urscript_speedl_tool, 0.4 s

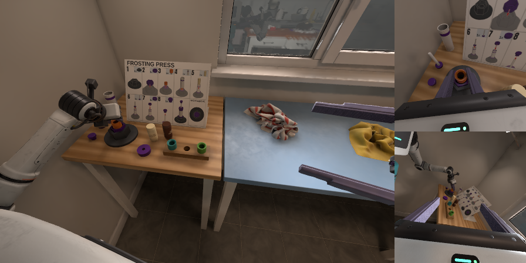R 229 205 204, -85 15 51, 41 -43 80, 128. L -358 401 503, -18 72 67, 97 1 25, 37. Base. Camera 498, 0 68 73, 100 0 0

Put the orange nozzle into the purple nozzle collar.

speedl(in_tool([0.000, 0.000, 0.000, 0.00, 0.00, 0.00]), a=5) # right
rq_move(0) # right
speedl(in_tool([-0.015, 0.000, 0.016, 0.00, 0.00, 0.00]), a=5) # left
rq_move(193) # left
set_base([0.000, 0.000, 0.000])
